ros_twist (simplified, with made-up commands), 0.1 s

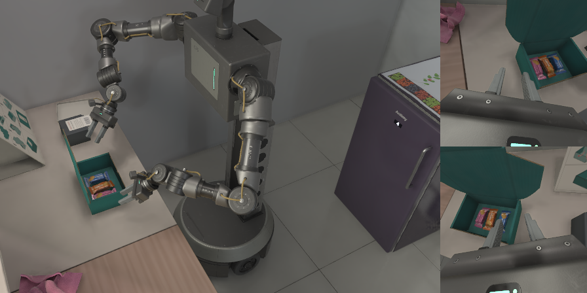R 567 -175 170, 68 27 -68, 35 -94 -2, 46. L 571 155 128, 69 -39 -62, -49 -87 1, 36. Base. Camera 854 1274 1457, -39 -61 -69, -86 51 3

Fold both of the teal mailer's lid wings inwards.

right_twist: {linear: {x: 0.046, y: -0.081, z: 0.048}, angular: {x: 0.09, y: -0.28, z: 0.63}}
right_gripper: {position: 0.043}
left_twist: {linear: {x: 0.093, y: 0.011, z: 0.049}, angular: {x: -0.08, y: -0.11, z: -0.61}}
left_gripper: {position: 0.036}
cmd_vel: {linear: {x: 0.000, y: 0.000}, angular: {z: 0.00}}
